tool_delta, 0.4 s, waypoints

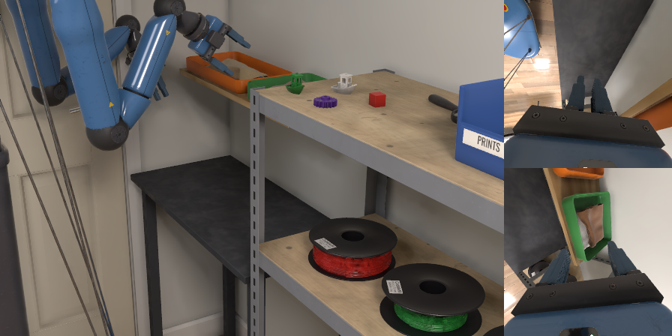R -41 395 1790, 68 61 40, 53 -79 31, 70. L -279 584 2126, 42 89 -15, 82 -31 48, 17. Base. Camera 899, 0 36 93, 100 0 0

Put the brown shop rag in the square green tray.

done
